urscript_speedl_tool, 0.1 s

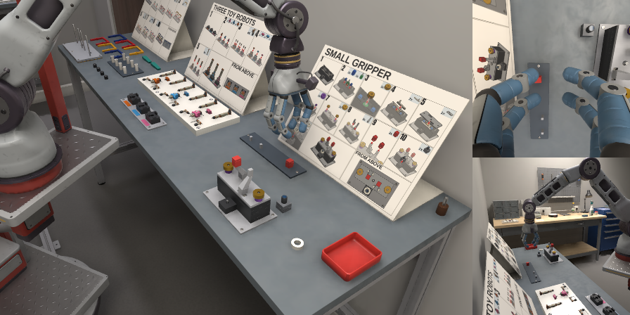R 128 472 817, 9 98 -16, -81 -2 -58, 29, tips 18 -23 147, 18 22 147, -18 22 146, -18 -22 147. Camera 619, 0 56 83, 100 0 0

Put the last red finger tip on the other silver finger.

speedl(in_tool([-0.032, -0.074, 0.158, 0.05, -0.05, -0.01]), a=5)
rq_move(196)
set_thumb([0.000, 0.000, 0.000])
set_index([0.000, 0.000, 0.000])
set_middle([0.000, 0.000, 0.000])
set_ring([0.000, 0.000, 0.000])
